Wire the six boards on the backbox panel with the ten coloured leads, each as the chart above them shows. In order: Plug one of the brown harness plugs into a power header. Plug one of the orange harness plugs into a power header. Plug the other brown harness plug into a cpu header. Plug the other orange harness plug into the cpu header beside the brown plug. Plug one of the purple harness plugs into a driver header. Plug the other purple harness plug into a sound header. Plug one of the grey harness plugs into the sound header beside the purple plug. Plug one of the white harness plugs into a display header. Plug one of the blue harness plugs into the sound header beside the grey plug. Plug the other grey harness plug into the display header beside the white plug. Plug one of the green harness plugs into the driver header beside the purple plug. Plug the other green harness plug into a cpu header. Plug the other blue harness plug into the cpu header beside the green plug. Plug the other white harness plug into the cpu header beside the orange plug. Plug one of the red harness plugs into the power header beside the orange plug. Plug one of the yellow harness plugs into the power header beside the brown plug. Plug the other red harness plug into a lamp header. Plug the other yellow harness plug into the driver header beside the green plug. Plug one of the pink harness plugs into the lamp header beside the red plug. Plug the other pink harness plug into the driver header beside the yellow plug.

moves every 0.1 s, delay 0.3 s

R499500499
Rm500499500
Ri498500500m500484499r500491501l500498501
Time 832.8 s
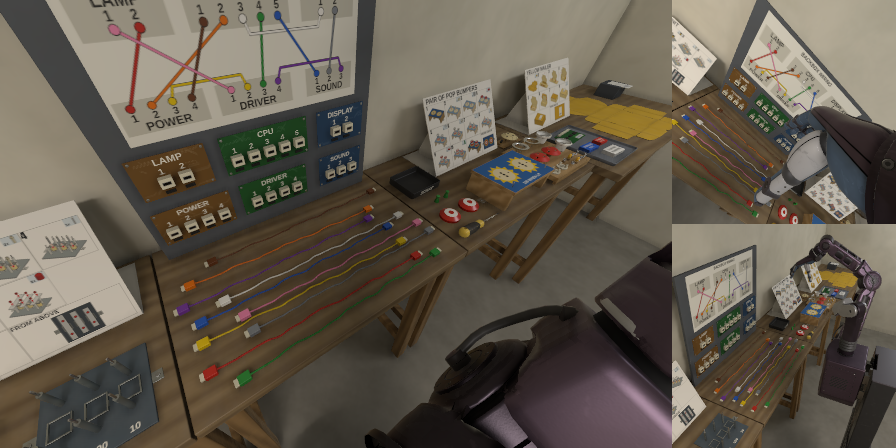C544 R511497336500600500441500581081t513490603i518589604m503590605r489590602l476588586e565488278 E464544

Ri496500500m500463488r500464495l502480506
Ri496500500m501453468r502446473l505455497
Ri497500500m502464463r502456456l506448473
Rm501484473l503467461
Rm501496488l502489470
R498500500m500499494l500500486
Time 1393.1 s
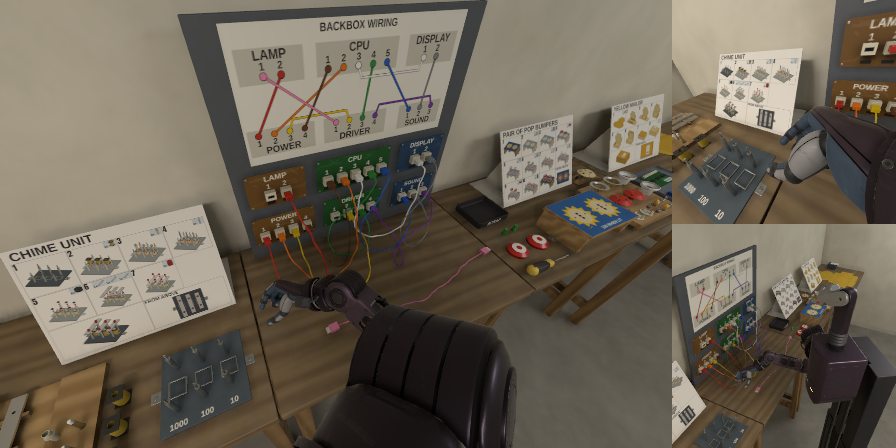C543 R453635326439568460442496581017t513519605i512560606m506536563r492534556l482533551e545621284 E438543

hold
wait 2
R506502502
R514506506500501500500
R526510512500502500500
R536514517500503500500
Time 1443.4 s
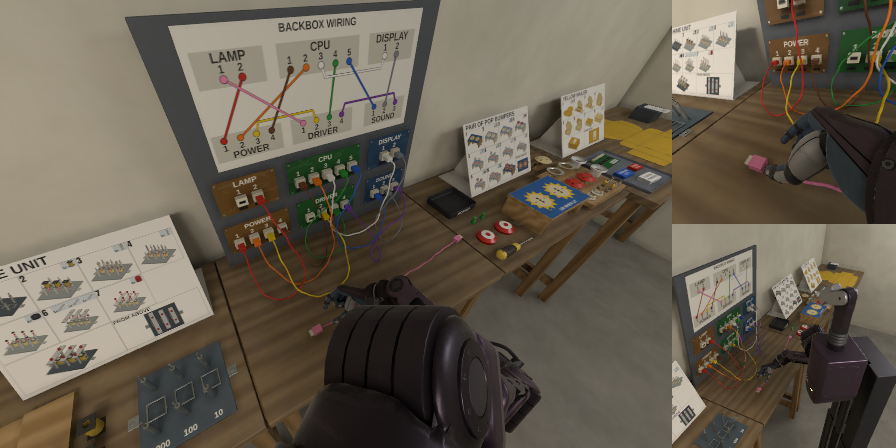C543 R493665345438568462446498584021t513516605i513562605m505537562r492534555l482533550e556613286 E435543

hold
R500499498500502500500t500504500i500497500
R501499497501504501500t501510498i501491498m500500498r500500499l500500499
R502499496502505501500t500504499i500496499m499500500r500500501l501500500
R502499496502505501500t500499500i500501500m500500501
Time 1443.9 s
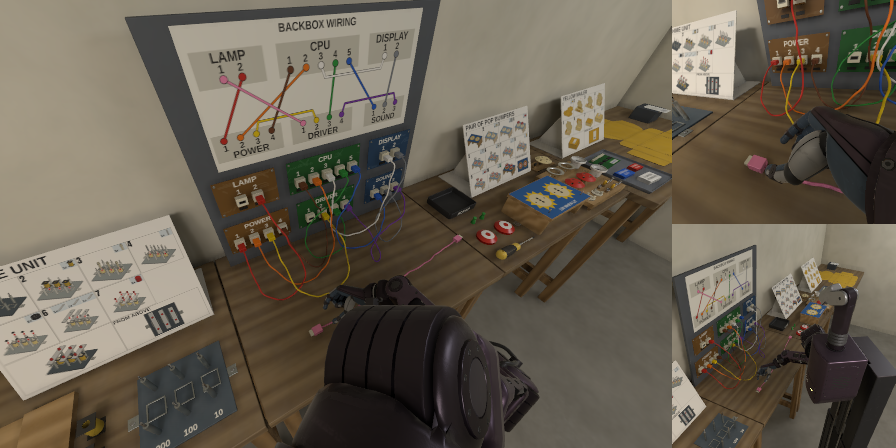C543 R494665345437568463448498585018t513518605i513561605m505537562r492534555l482533550e556613285 E435543

Ri499504501m500500501r500500501l500500501
R499499499500501500500
hold
hold
hold
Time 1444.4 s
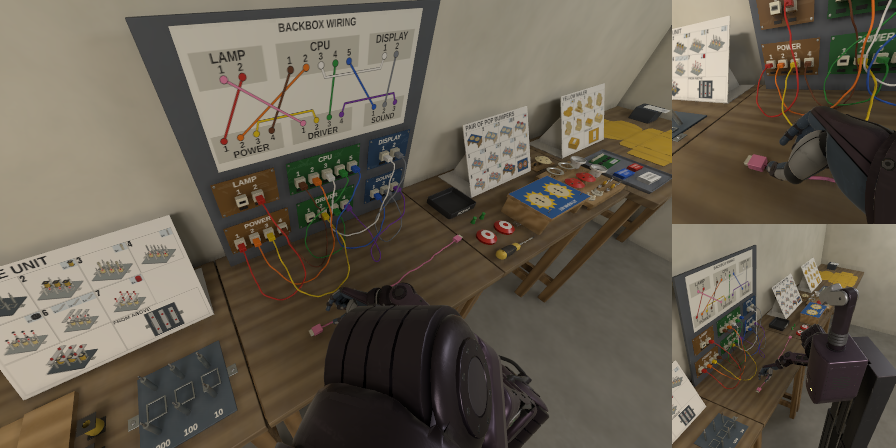C543 R494665344434568468453496588017t513519604i513560605m505537562r492534556l482533550e556613281 E435543

R493503496
R487508494
R482512492501500500500
R480514491
R485515493
R492515496
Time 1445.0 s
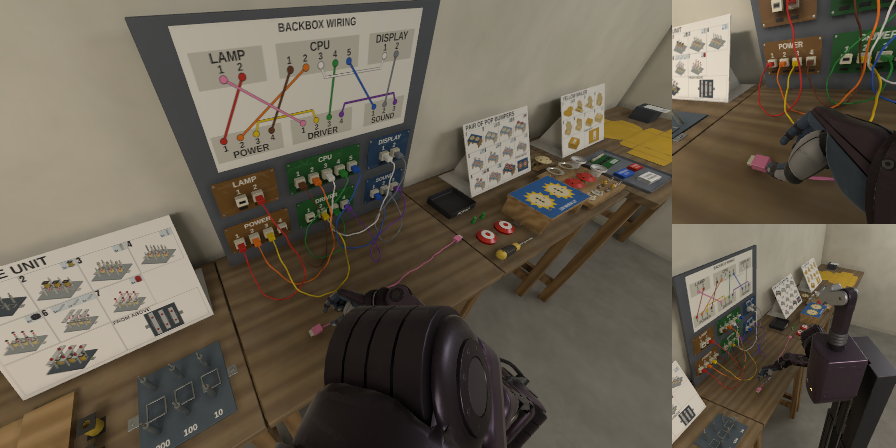C543 R491667343434568468453496588017t513519604i513560605m505537562r492534556l482533550e554615280 E435543

R497512498
R499509499
hold
hold
hold
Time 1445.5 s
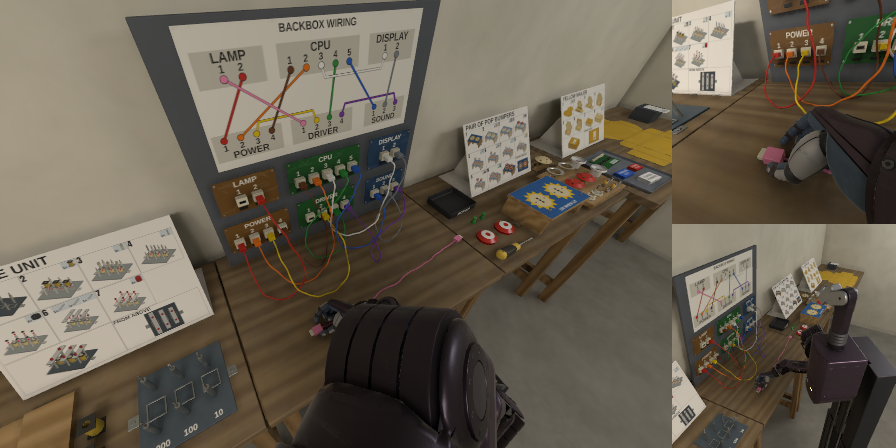C543 R486674340434568468453495588017t513519604i513560605m505537562r492534556l482533550e549619279 E435543

Rt498505500i500496500
hold
Ri500496500
Rt498505500i500496500
Ri500496500
Rt498504500i500496500
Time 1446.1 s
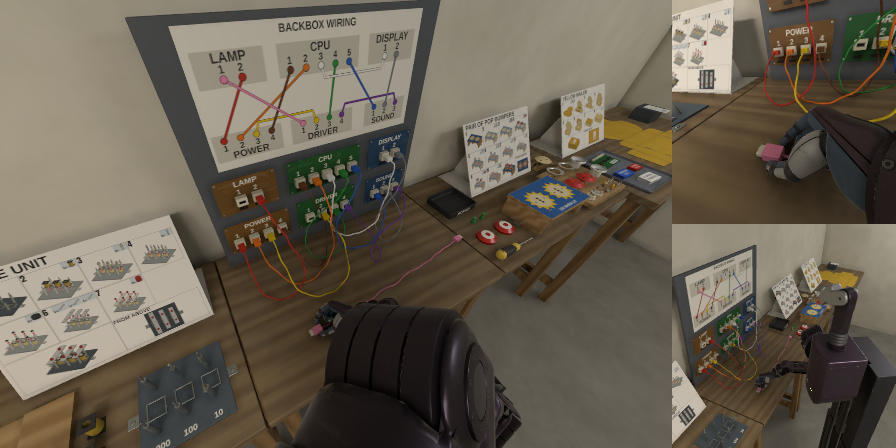C543 R486675341434568468452495588012t514522605i513557605m505537562r492534556l482533550e549619279 E435543

Rt498503499i500498499
Rt499510497i501491497m500500499r500500498l501500498
Rt500516495i503485495m500500497
Rr500500497
Rt499509497i501492498m500500497l501500498
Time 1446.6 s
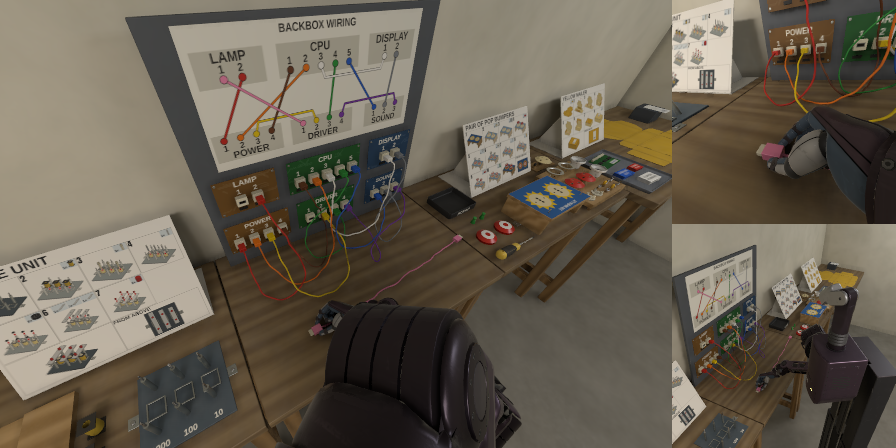C543 R486675341434568468452495588009t514524605i513554605m505537562r492534556l482533550e549619279 E435543

Rt499507498i500494499m500500497r500500498
Ri500494498r500500498l500500498
Ri501493498m500500497r500500498l500500498
Rr500500498
R499498500t499510497i501491497m500500498r500500498l500500498
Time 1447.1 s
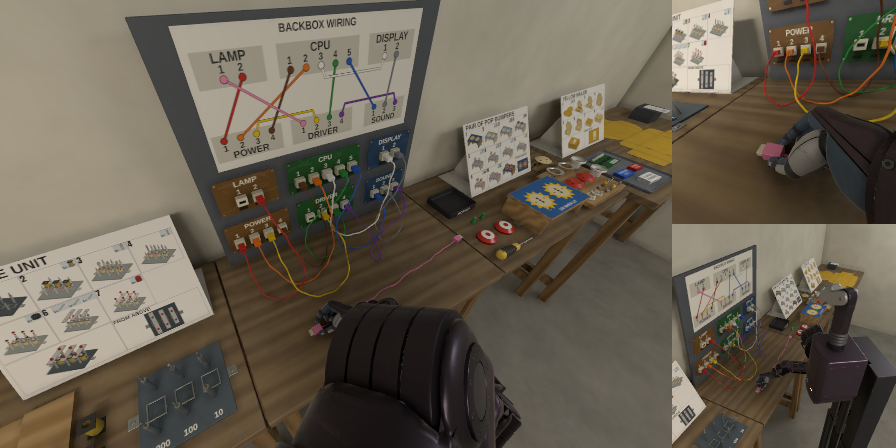C543 R486675341434568468453495588007t514525604i513554605m505537558r492534553l483533547e549619279 E435543

R499494500i501490497m500500498r500500498
R500487500500502500500t501511497i502489497m500500498r500500498l500501498
R501480500500505500500m500501498r500501498
R503474500500509499500
R505470501499513499500
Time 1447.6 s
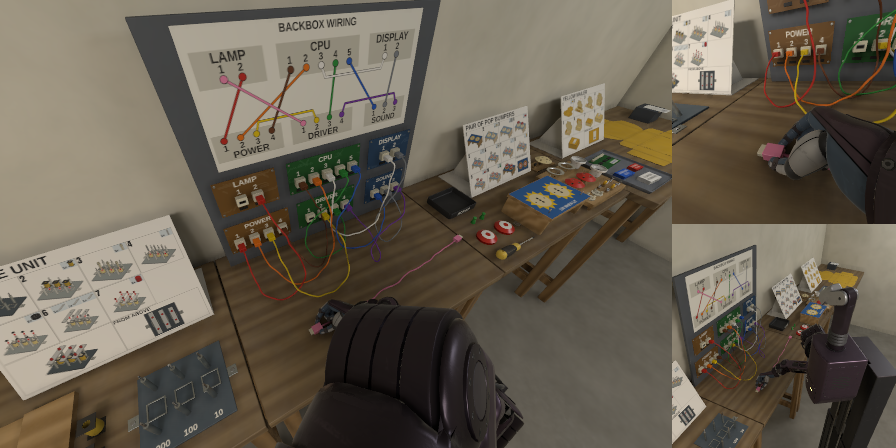C543 R486672341434568469453495588007t513526604i513554605m505537554r492533549l482533544e551618279 E435543

R506468502499516500500
R505467503499518500500t501513496i501488496r499501499l500501499
R503471506499519500500t501511497i501489497
R501478512499519500500t501513496i501488496
R500486519499519500500r500501499
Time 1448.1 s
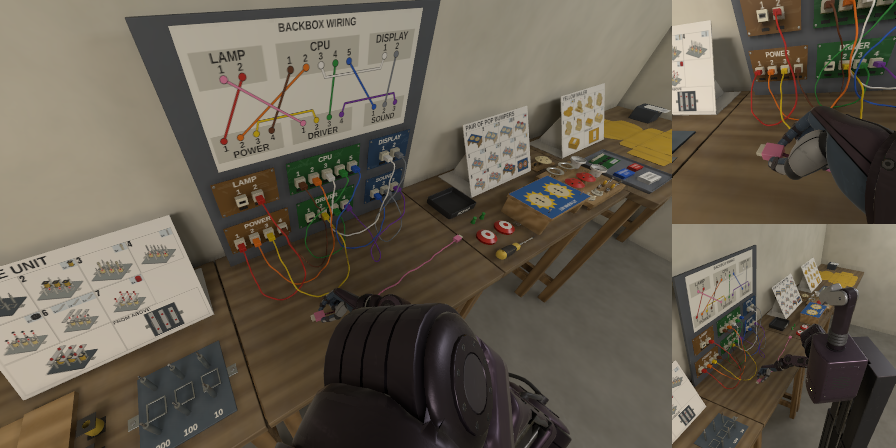C543 R489657342429569485476497597008t514526604i513553605m505538553r492535548l482534543e560611271 E435543

R499493526499519500500t501511497i502489497
R497498531499519499500t501512496i502488496r500501500
R496500532499519499500t502515495i503486495
R496499531499519499500t502517494i503483494
R496499531499519499500t502520493i503481493
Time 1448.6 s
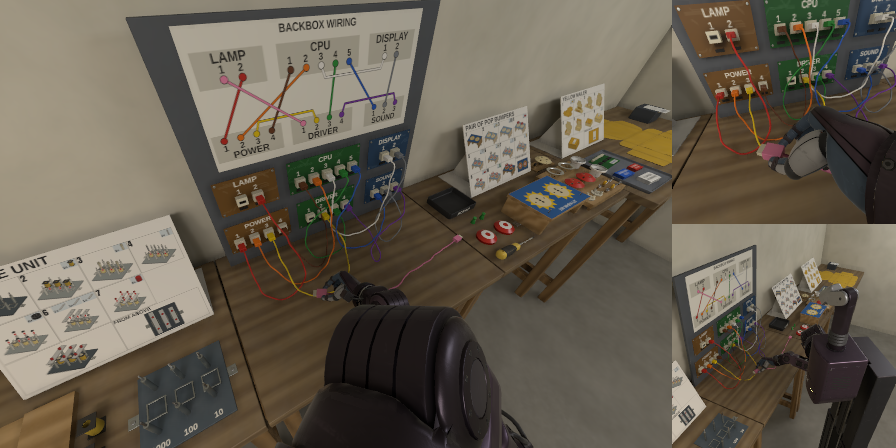C543 R490649357429569511515499599007t514526604i513553605m505538553r491536547l482535542e545621265 E435543

R496499531499519499500t502522491i503479491
R496499532500519498500t502524490i503477490
R495499532500519498500
R495499532499519499500i502476489
R495499532499519499500
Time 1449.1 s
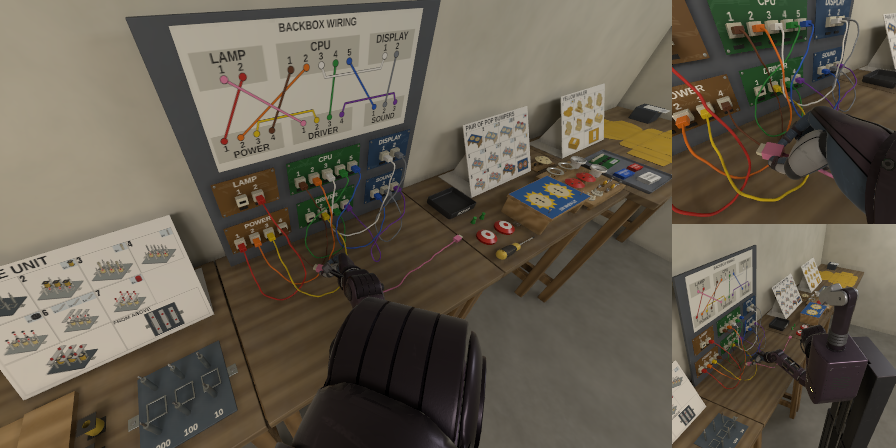C543 R489649373436570532545500590006t514527604i515553605m505538553r491536547l482535542e520630272 E435543

R496499533499519498500
R496499533499518498500t505523490
R495499533500519499500
R495499532500518499500
R494498531499517499500
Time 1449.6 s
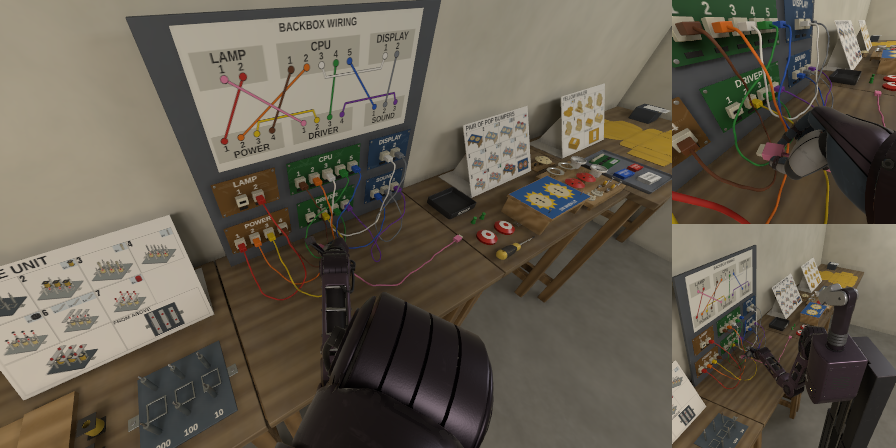C543 R488649391451572550572501569006t514527604i514553605m505538553r491536547l482535542e495628285 E435543

R494499530499515499500
R492501526500510499500t499524490
R490502522500505499500
R490503519500502499500
R492503514t499517494i502482493
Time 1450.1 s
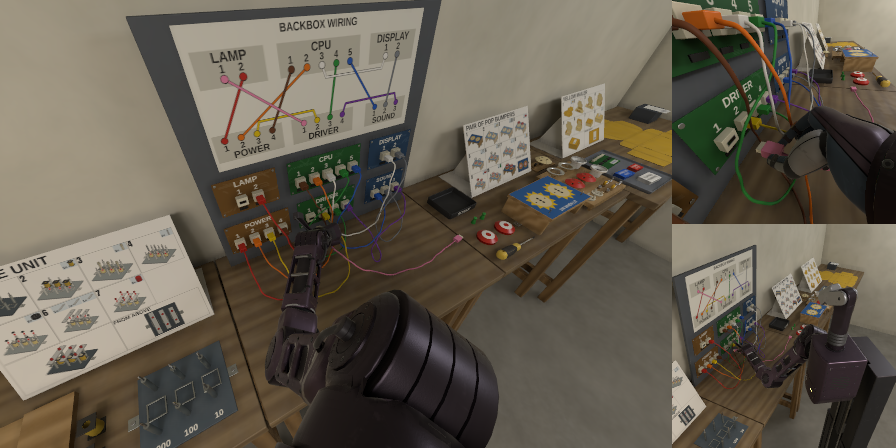C543 R486649407467573560589501546006t517527604i514553605m505538553r491536547l482535542e478616302 E435543

R494501509t499511497i501488497m500500499
R497500505
hold
Ri502487496
hold
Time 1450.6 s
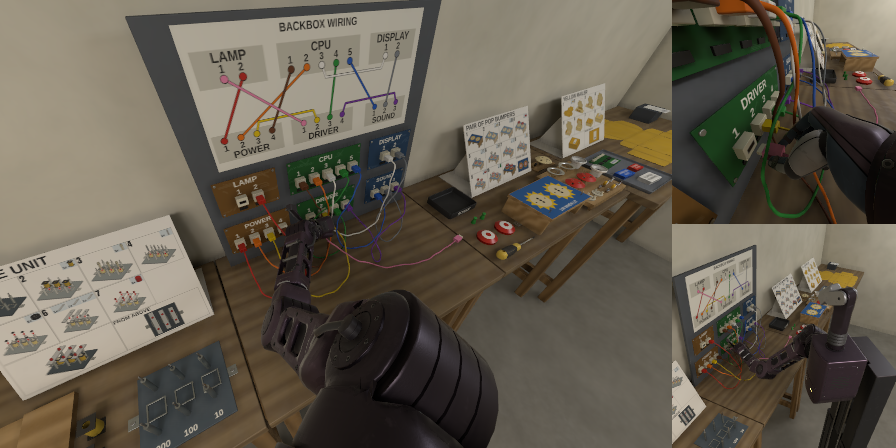C543 R482651415469573561590501544007t514526604i513554606m505538552r491536547l482535542e477612310 E435543

hold
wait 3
R501498498
hold
hold
hold
